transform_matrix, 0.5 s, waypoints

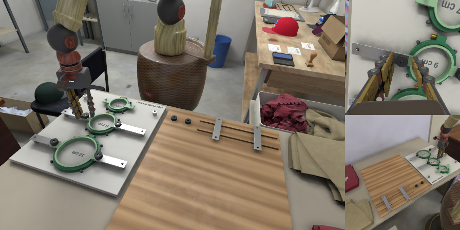R 553 1 62, 0 0 -100, -60 80 0, 38. Base. Camera 832 615 559, -62 -45 -64, -61 79 4
matrix: -0.797 -0.605 0.000 0.553 -0.605 0.797 -0.004 0.001 0.002 -0.003 -1.000 0.062; gripper: 0.038
base: 0.000 0.000 0.000

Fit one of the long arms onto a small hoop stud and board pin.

matrix: -0.485 -0.874 0.002 0.509 -0.874 0.485 -0.003 0.064 0.001 -0.003 -1.000 0.093
